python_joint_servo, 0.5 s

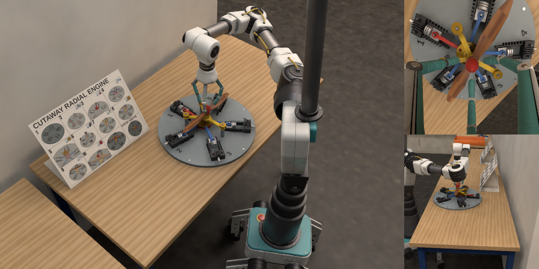R joints 103 67 -79 125 -79 102 90, 388 -231 148, 1 0 -100, -86 50 -1, 55, tips 0 -35 200, 29 17 200, -29 17 200. Torso joints 253. Base. Camera 203 957 1346, 11 -64 -76, -99 -16 -1
arm.servo_j([1.799, 1.163, -1.387, 2.181, -1.387, 1.773, 1.567])
arm.gripper.move(0.055)
arm.move_thumb(0.000, -0.035, 0.200)
arm.move_index(0.029, 0.017, 0.200)
arm.move_middle(-0.029, 0.017, 0.200)
torso.move(0.253)
base.move(0.000, 0.000, 0.000)

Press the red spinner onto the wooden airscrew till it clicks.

arm.servo_j([1.907, 1.106, -1.304, 2.098, -1.257, 1.909, 1.584])
arm.gripper.move(0.107)
arm.move_thumb(0.000, -0.060, 0.200)
arm.move_index(0.052, 0.030, 0.200)
arm.move_middle(-0.052, 0.030, 0.200)
